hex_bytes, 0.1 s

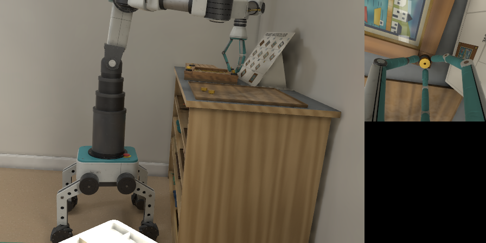R 266 147 1750, 0 100 0, 95 0 -31, 31, tips 0 -22 199, 19 11 199, -19 11 199. Base. Camera 1016, 2 23 97, 100 -8 0

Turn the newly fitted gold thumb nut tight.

8078047FE7FF802524D1D800800800800800800800800800800800800
